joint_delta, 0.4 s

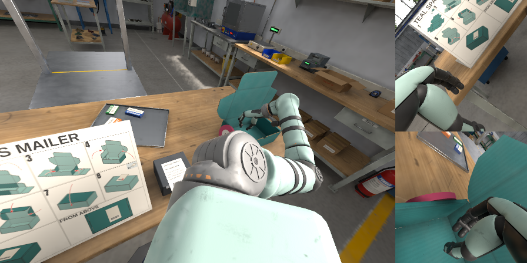R joints -48 27 85 87 128 -105 -26, -65 -667 897, 3 -1 -100, 96 -28 3, 18, tips 13 21 105, 17 52 106, 4 51 105. L joints 16 82 -18 122 113 -46 -21, 414 254 886, 11 -18 -98, -49 85 -21, 62, tips 12 -2 104, 17 -76 105, 4 -77 106. Torso joints 210. Base. Head -76 42. Camera 96 -81 1336, 7 -72 -69, -96 -24 16

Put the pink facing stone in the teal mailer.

R500500500500500500500483t500509500i500490500m500492500 L500500500500500500500499t500500500i500501500 B500500500
